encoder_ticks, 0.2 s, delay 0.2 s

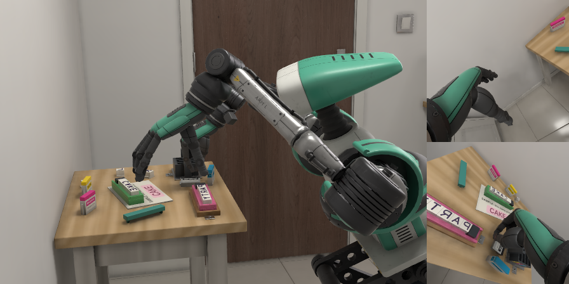R joints 148 64 -95 134 81 -89 62, 497 -182 70, 1 -14 -99, 100 6 0, 0, tips 15 47 123, 16 57 125, 6 45 65, -10 40 58, -21 40 53. L joints 150 67 -83 107 91 -95 38, 546 282 202, 0 1 -100, -100 1 0, 96, tips 15 12 123, 21 -106 124, 4 -106 125, -13 -107 122, -28 -104 102. Torso joints 46. Camera 508 1273 501, -4 -97 -24, -100 5 -3
3734,2782,972,3569,2967,1035,2758,0,15,47,123,16,57,125,6,45,65,-10,40,58,-21,40,53,3760,2815,1107,3261,3079,963,2485,96,15,12,123,21,-106,124,4,-106,125,-13,-107,122,-28,-104,102,46

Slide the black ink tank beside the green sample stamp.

3712,2812,909,3574,2843,969,2710,0,16,53,120,18,48,122,6,45,62,-11,42,57,-21,41,51,3760,2815,1107,3261,3079,963,2485,96,15,12,123,21,-106,124,4,-106,125,-13,-107,122,-28,-104,102,45
